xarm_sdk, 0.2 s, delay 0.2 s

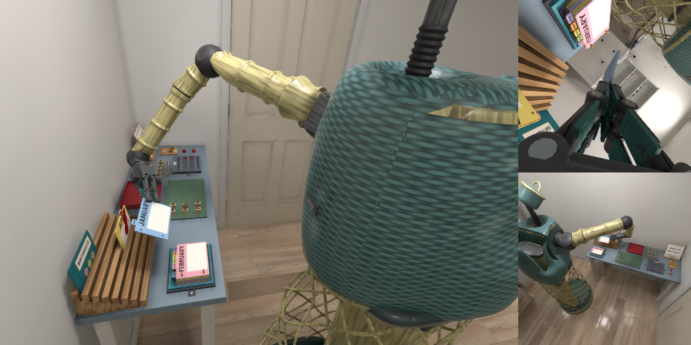R 602 -405 1006, -30 91 -27, -50 9 86, 2. Base. Camera 441 429 1596, -23 -84 -50, -97 21 8
arm.set_servo_cartesian([602.4, -404.5, 1005.7, 107.3, 25.3, -154.0])
arm.set_gripper_position(19)
base.move(0.0, 0.0, 0.0)

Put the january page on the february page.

arm.set_servo_cartesian([545.3, -368.5, 963.3, 99.6, 4.1, -157.3])
arm.set_gripper_position(0)
base.move(0.1, 0.0, 0.0)
